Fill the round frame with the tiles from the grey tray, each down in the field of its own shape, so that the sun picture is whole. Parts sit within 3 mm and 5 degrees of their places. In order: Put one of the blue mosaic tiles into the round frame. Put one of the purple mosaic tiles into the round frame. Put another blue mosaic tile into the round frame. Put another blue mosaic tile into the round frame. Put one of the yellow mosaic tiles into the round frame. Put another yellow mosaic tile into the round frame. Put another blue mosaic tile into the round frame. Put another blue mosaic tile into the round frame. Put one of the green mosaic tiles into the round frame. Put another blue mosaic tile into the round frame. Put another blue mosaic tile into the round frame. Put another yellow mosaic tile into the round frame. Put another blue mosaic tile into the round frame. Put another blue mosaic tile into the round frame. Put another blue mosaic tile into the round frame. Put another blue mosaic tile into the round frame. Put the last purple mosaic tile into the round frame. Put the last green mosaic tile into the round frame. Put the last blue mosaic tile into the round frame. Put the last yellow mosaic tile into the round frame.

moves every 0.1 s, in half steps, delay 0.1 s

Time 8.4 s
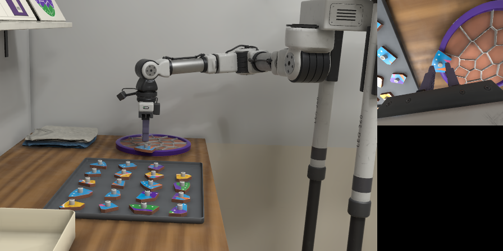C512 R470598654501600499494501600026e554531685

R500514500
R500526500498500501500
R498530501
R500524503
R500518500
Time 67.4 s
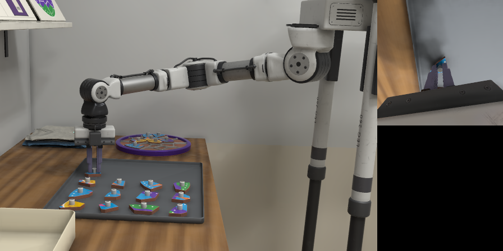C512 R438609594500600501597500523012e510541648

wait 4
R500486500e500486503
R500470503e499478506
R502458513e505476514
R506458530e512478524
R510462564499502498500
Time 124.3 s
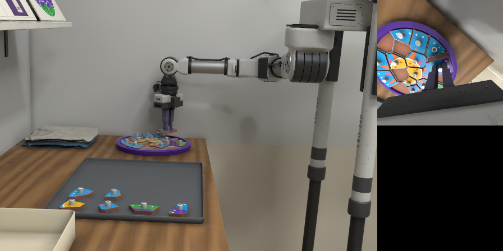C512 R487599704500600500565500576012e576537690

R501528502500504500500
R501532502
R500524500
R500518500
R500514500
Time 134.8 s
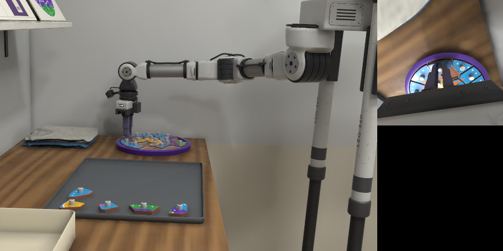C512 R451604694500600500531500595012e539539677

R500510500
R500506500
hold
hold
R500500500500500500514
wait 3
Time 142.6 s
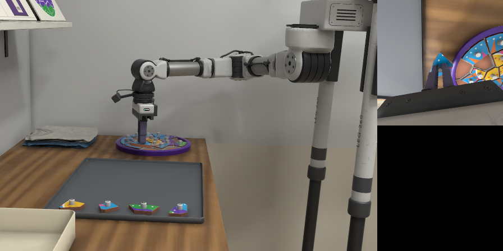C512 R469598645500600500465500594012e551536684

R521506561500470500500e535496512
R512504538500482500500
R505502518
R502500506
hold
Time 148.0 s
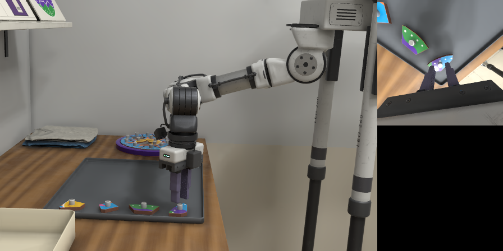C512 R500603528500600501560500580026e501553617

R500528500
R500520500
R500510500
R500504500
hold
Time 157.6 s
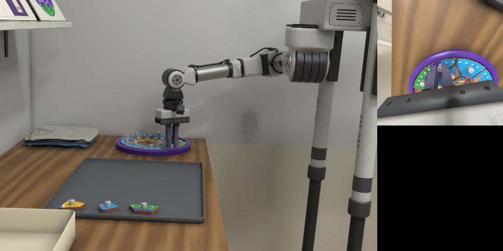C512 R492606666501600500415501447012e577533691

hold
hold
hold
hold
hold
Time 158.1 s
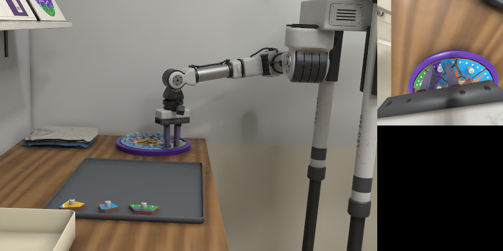C512 R492606666500600500415501447026e577533691

hold
R500488500
R500474497
R498468487500506500500e493480500
R498472470499514498500e484480499
R494476439500528500500
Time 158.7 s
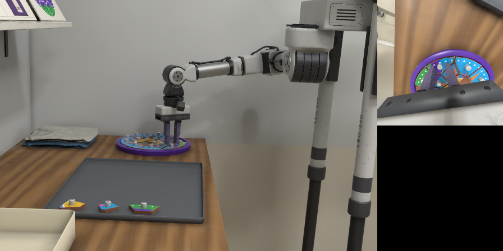C512 R492602665500600500414500448026e577531691

R490482409500542500500
R488490384500552500500e443508491
R489494372500560500500e426506485
R488498364500564500500e414514477
R487498363500566500500e406520470
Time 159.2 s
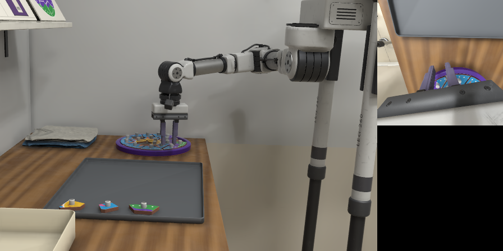C512 R489598641500600500401500483026e565530689

R487500363497566500500e403520463
R487500363497566500500e400520455
R487500363500566500500e395520444
R489500362500564500500e395524434
R487500363498564501500e399520424
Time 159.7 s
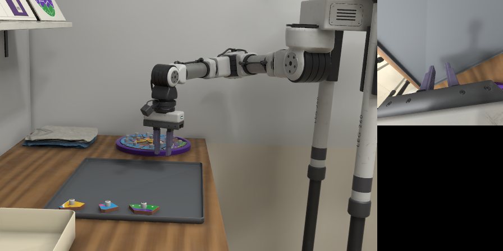C512 R486598606501600501408500540026e540535678

R487500363498566501500e402518415
R487500363500566500500
R489500362500566500500
R488500364500566500500
R487500363498566501500e432516384
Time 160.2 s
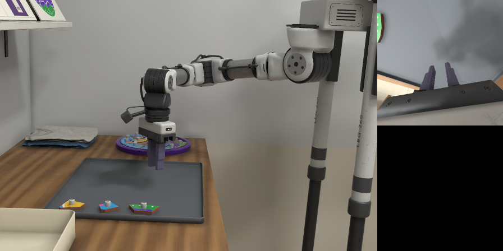C512 R483598571500600501445499583026e514540655

R487506363498564501500e440510379
R488512367498562501500e452512382
R489518386498554501500e466516392
R490520409498544501500e479514414
R494518439498530501500
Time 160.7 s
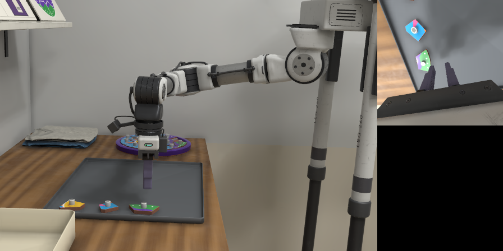C512 R480600538501600501496499600026e500544625

R496514463498518501500
R499508484498510501500
hold
hold
hold
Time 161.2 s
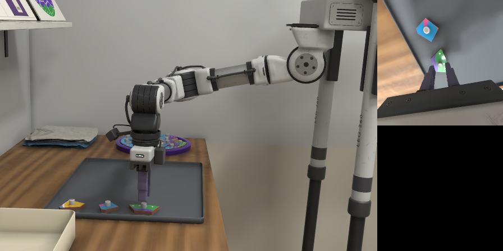C512 R479603528500600501513499599026e499546616

R498514501
R498528501
R500530500
R500522500
hold
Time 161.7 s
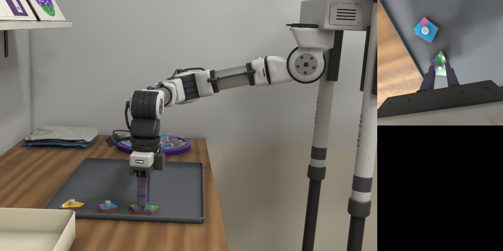C512 R479607528500600501512499599026e499548616

hold
hold
R500500500500500500474
hold
hold
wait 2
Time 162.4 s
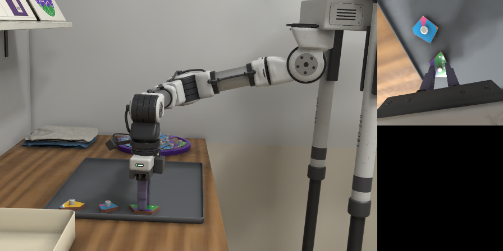C512 R479609528500600501512499599020e500549616

hold
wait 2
R500486500
R501470502
R502458513500502500500e495476511
R505458531500506500500
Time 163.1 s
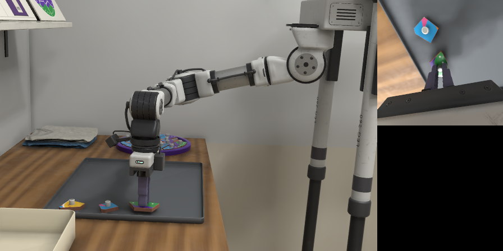C512 R479606528500600501512499599011e499548616

R506464561500512500500
R510472591500516500500
R512484616502520499500e535498607
R514492632502524499500e548498615
R514498639502526499500e563502622
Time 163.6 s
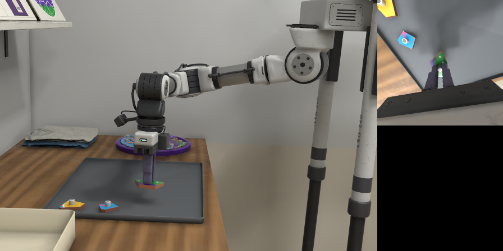C512 R481598546499600500523500597011e503545633

R514500639500526500500e575506618
R516502638500526500500e583504613
R517502639502526499500e591500607
R515500641500526497500e598500595
R514500639500526497500e605500588
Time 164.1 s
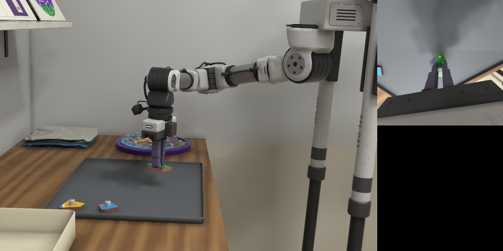C512 R485598581499600500545500589011e523546663

R514500639502524499500e607498577
R514500639502524499500e608492568
R515500641500526500500e610492557
R517500639500526500500e608492547
R516500638502526499500e601492537
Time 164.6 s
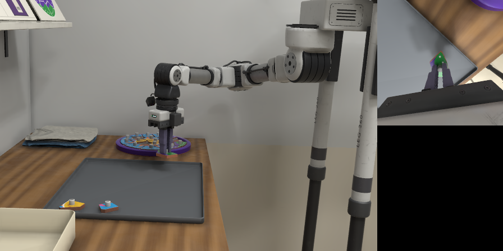C512 R489598620500600500565500576011e557545684

R516500638502526499500e594492527
R516500638502526499500e587494520
R516500638501524502500e581492514
R514500639501524502500e570492510
R514498639500526500500e561492507
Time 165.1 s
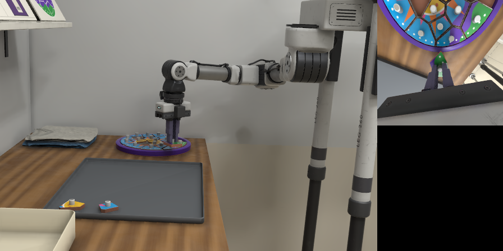C512 R493598652500600500579500561011e575543689

R516500638500526500500e547490504
R516504635502524499500e538492503
R513506617502520499500e523494501
R510506591502518499500e513494501
R506504561503512500500
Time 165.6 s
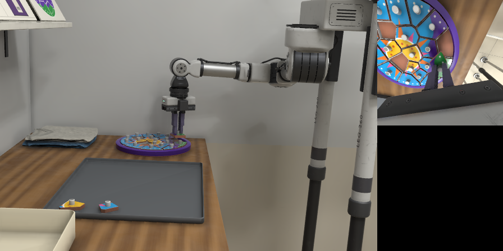C512 R497598686501600499590500543011e586542690

R505504538501508502500
R501502519
hold
hold
hold
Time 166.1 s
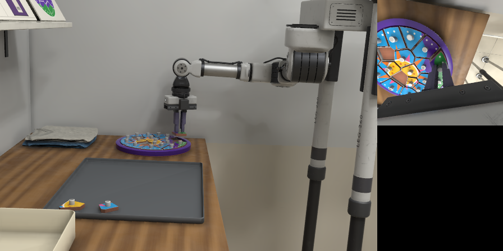C512 R497599696500600500593500537011e588541690

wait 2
R499514498
R500526497
R500530497
R500524500
R501518502
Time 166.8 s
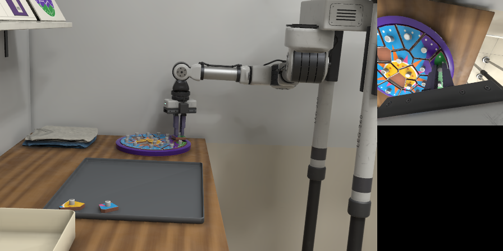C512 R497603695500600500593500537011e587544689

R500514500
R500510500
hold
R500502500
hold
hold
R500502500500500500515
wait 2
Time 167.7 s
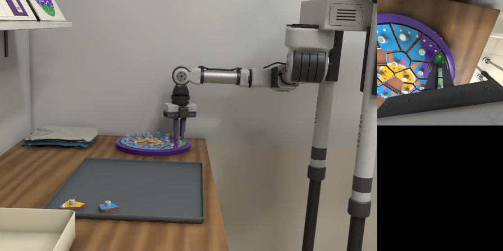C512 R497606695500600500593500537011e587545689

hold
hold
hold
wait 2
R500488500
R499474498
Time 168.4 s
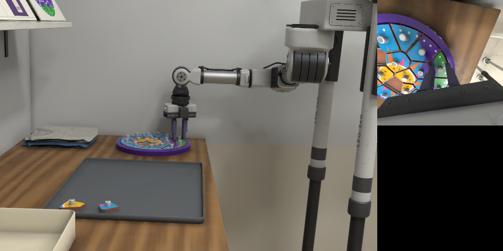C512 R497606695500600500593500537026e587546689

R498468487500498500500e498480504
R493472469e495484503
R487476439e487492502
R479482410500498500500e474496501
R470488384500496500500e460502499
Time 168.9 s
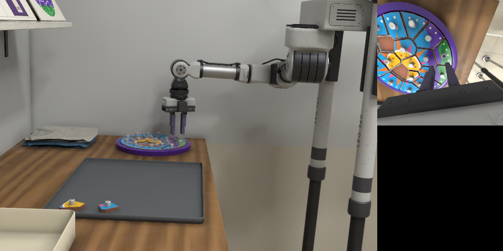C512 R495599686500600500593500538026e586543690

R467494369500494500500e446506496
R467498362500494500500e437510493
R467500362e427510490
R467500362499496498500e418514484
R467500362499494498500e409510478
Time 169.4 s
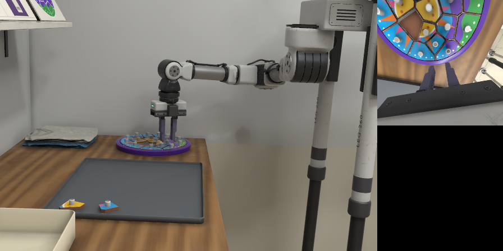C512 R487598653500600501591500541026e572544688

R467500362498494501500e403508470
R467502362498496501500e402510464
R467500362498496501500e398510454
R467500362500494500500e393506445
R467500362e394506435
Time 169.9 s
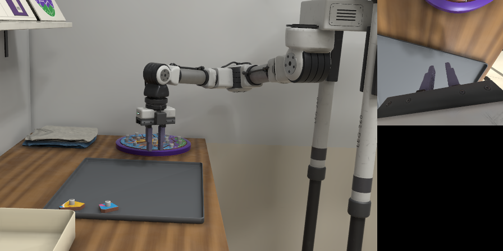C512 R479598618500600501589499546026e547546680

R467500362500496500500e397508426
R467500362498496501500e401504418
R467498362498494501500e407498411
R467498362498494501500e413498402
R467500362e420498395
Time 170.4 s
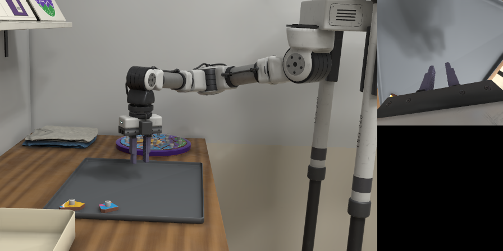C512 R471598582500600501587499549026e521547660

R467500362500496500500e427496388
R466500363500494500500e436492384
R466504363498494501500e445490380
R468512366498496501500e457494379
R473518385498496501500e469500390
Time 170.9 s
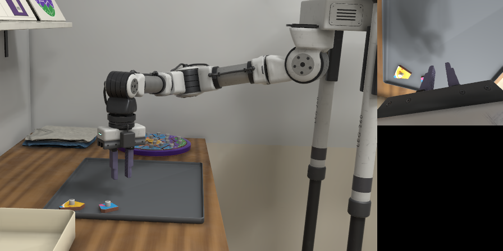C512 R462599547501600501585499553026e503545631

R478520408e482500410
R482518439500498503500
R488514465
R494508485
hold
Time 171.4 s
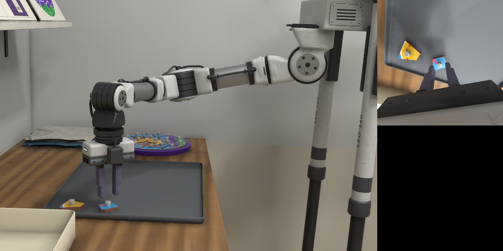C512 R458603529500600501584499555026e498545609

hold
hold
R498516501
R500530503
R500530503
R498520501
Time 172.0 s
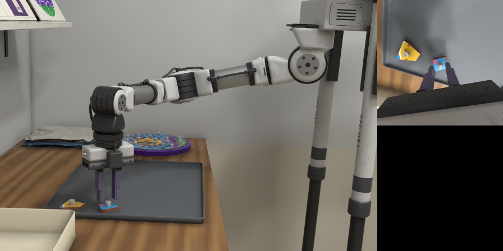C512 R458606529500600501584499555026e498547609

R498510501
hold
hold
R500500500500500500474
hold
hold
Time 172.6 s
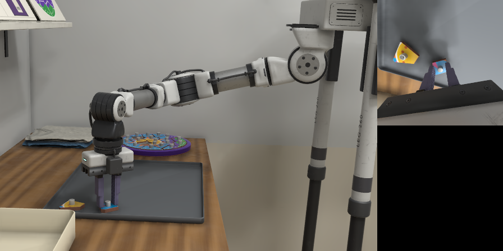C512 R458609529500600501584500555026e499548609

hold
hold
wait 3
R500486500
R501470502500498500500
R500458514500494500500
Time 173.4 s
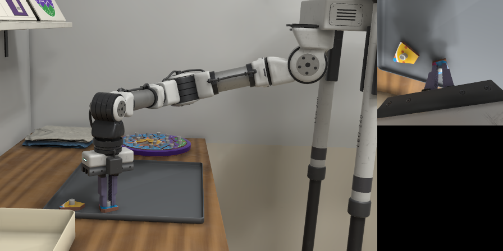C512 R458608529500600501584499555011e498548609

R500456532500486500500e498476533
R501462560500472500500e503478557
R501472589500458500500e512482584
R502484615499448498500e524490605
R502492633500442497500e533492611
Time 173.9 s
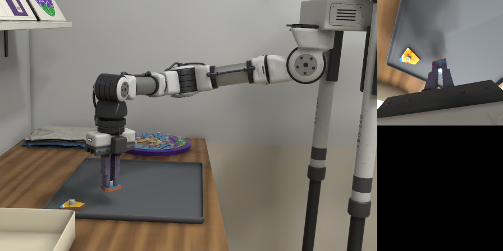C512 R458598540499600501572500569011e499543621

R501496638502438499500e543496611
R502500640502436499500e550494607
R503500637502436499500e555492600
R501500638502436499500e558486594
R501500638502438499500e565490589
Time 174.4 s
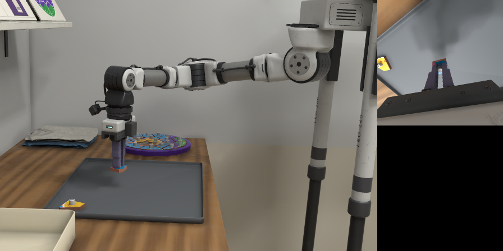C512 R458597575500600500526500597011e511541649

R502500640502438499500e566488581
R504500639500436500500e570486576
R501500638500436500500e568486567
R501500638502436499500e567490558
R501500638502436499500e560486548
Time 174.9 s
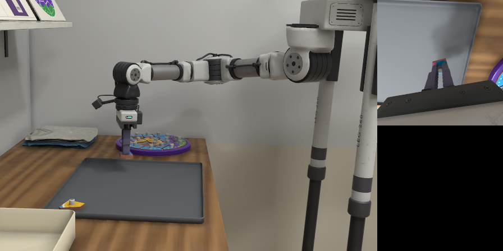C512 R459597610500600500471500596011e528538669

R503500637502436499500e560484544
R502500640500436500500e559484539
R501500638500436500500e554488533
R501500638501436502500e544490525
R503500637501436502500e539488521
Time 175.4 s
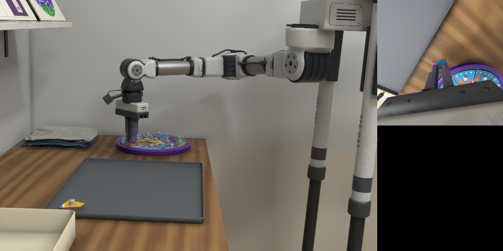C512 R460597646501600500424501565011e543535680

R504500639503436500500
R504502639502436499500
R502502635500438500500
R501504616500446500500e501494502
R501506592501458502500e503492500
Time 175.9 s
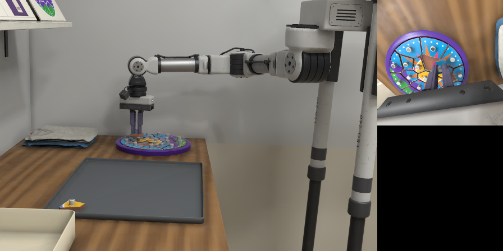C512 R460598681501600500401501515011e550534684

R501506560503470500500
R501504536503482500500
R499502516
R499500506500498500500
hold
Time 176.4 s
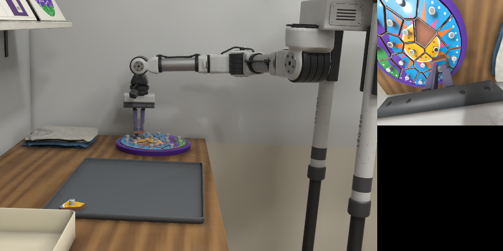C512 R461599696501600501400501491011e549533683

hold
hold
hold
R500514500
R500528500
R500532500
